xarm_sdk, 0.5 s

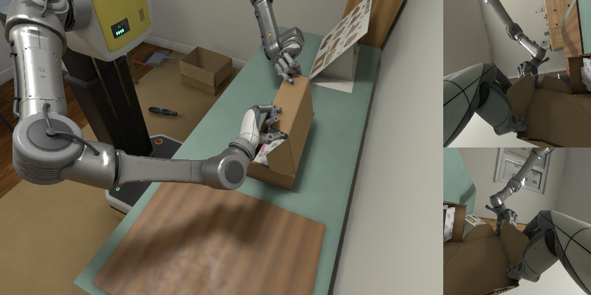R 684 -100 1024, 65 73 -21, -62 67 41, 27, tips 14 22 134, 15 83 135, 7 47 81, -11 44 71. L 674 92 1025, 73 -66 -21, 54 73 -41, 26, tips 14 -22 134, 16 -80 135, 7 -47 80, -11 -44 71. Base. Camera 771 -633 1525, -29 58 -76, 90 44 0
right.set_servo_cartesian([684.3, -99.7, 1023.7, 117.0, 62.4, 162.8])
right.set_gripper_position(218)
right.move_thumb(13.9, 22.2, 134.1)
right.move_index(15.5, 82.6, 135.1)
right.move_middle(6.5, 47.4, 80.8)
right.move_ring(-10.8, 43.6, 71.1)
left.set_servo_cartesian([673.6, 92.0, 1025.1, -116.7, 62.5, -156.1])
left.set_gripper_position(210)
left.move_thumb(13.8, -21.7, 133.9)
left.move_index(15.6, -80.5, 135.5)
left.move_middle(7.0, -46.6, 80.4)
left.move_ring(-10.6, -43.9, 71.1)
base.move(0.0, 0.0, 0.0)

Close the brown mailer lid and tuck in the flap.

right.set_servo_cartesian([683.8, -99.9, 1020.6, 117.2, 66.3, 162.7])
right.set_gripper_position(56)
right.move_thumb(14.2, 27.3, 133.2)
right.move_index(16.7, 74.5, 135.0)
right.move_middle(6.6, 47.5, 75.3)
right.move_ring(-10.8, 43.7, 66.3)
left.set_servo_cartesian([673.2, 92.7, 1023.0, -116.8, 66.3, -155.9])
left.set_gripper_position(260)
left.move_thumb(12.9, -17.3, 133.8)
left.move_index(16.7, -83.0, 135.4)
left.move_middle(7.0, -46.9, 79.9)
left.move_ring(-10.6, -43.9, 71.2)
base.move(0.0, 0.1, 0.0)
